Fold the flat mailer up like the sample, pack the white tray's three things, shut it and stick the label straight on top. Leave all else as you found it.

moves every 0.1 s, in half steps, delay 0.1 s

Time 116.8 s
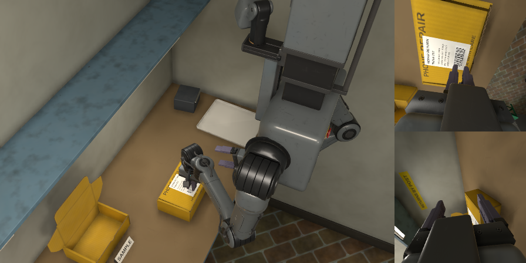C547 R528868557411524540522597490080e646800539 L498871517500600500591500458014e538817435

L457480409500500500540e518500449
L457482409500500500538
L458482407
L462486415
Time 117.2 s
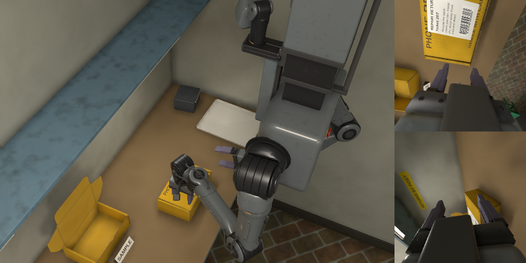C547 R528868557411524540522597490080e646800539 L489865497500600501591500459054e543817424

L476492449497500501500
hold
hold
R500500500
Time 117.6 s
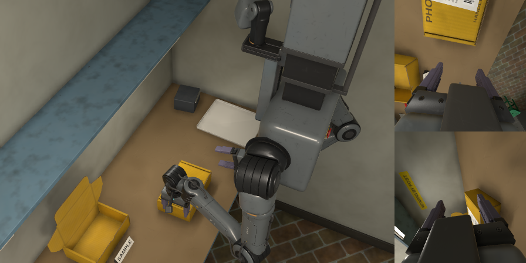C547 R528868557411524540522597490080e646800539 L484863485500600500591500459080e546816420

hold
hold
L500500500
hold
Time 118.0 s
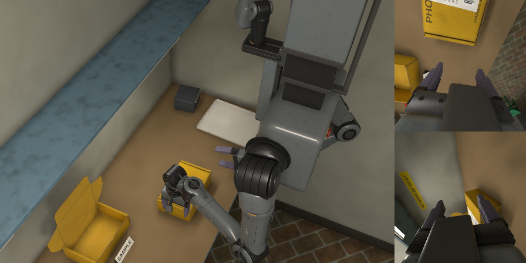C547 R528868557411524540522597490080e645800539 L484863485500600500591500459080e546816420

hold
hold
hold
hold
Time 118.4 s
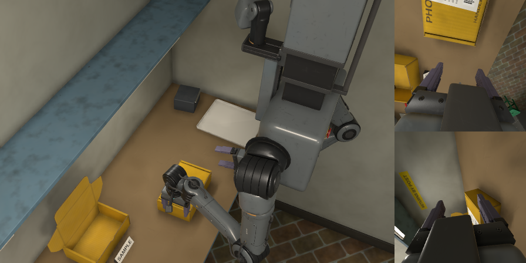C547 R528868557411524540522597490080e645800539 L484863485500600500591500459080e546816420

hold
hold
hold
hold
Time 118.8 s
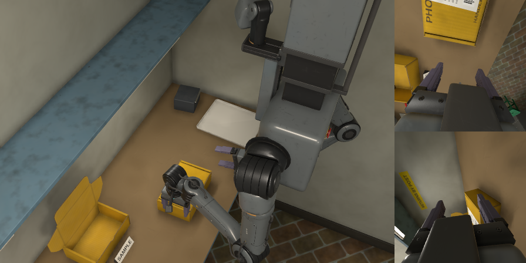C547 R528868557411524540522597490080e645800539 L484863485500600500591500459080e546816420

done
